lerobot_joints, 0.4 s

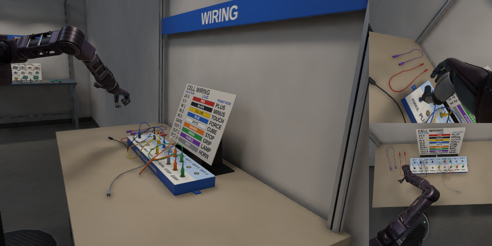R joints 2 102 -36 110 31 -26 77, 421 -459 205, 13 -6 -99, 96 -23 14, 12, tips 14 22 90, 14 57 91, 6 37 62, -8 34 55, -18 32 50. Torso joints 782. Base. Camera -717 -1292 481, 89 38 -25, 40 -92 3
{"j1.pos": 2.1, "j2.pos": 101.9, "j3.pos": -36.1, "j4.pos": 110.3, "j5.pos": 31.4, "j6.pos": -25.5, "j7.pos": 77.1, "grip.pos": 15, "thumb_x.pos": 14.1, "thumb_y.pos": 21.8, "thumb_z.pos": 90.5, "index_x.pos": 14.3, "index_y.pos": 56.6, "index_z.pos": 91.4, "middle_x.pos": 5.7, "middle_y.pos": 36.6, "middle_z.pos": 62.1, "ring_x.pos": -8.2, "ring_y.pos": 33.5, "ring_z.pos": 55.5, "little_x.pos": -17.6, "little_y.pos": 32.5, "little_z.pos": 50.2, "t1.pos": 781.9, "forward.pos": 0.0, "left.pos": 0.0, "turn_left.pos": 0.0}

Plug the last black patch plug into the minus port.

{"j1.pos": 5.7, "j2.pos": 88.6, "j3.pos": -44.4, "j4.pos": 103.2, "j5.pos": 26.0, "j6.pos": -13.2, "j7.pos": 92.4, "grip.pos": 15, "thumb_x.pos": 14.3, "thumb_y.pos": 21.0, "thumb_z.pos": 90.1, "index_x.pos": 14.2, "index_y.pos": 57.0, "index_z.pos": 91.5, "middle_x.pos": 5.7, "middle_y.pos": 36.6, "middle_z.pos": 62.2, "ring_x.pos": -8.3, "ring_y.pos": 33.5, "ring_z.pos": 55.4, "little_x.pos": -17.4, "little_y.pos": 32.4, "little_z.pos": 50.3, "t1.pos": 781.8, "forward.pos": -0.1, "left.pos": 0.0, "turn_left.pos": 0.0}
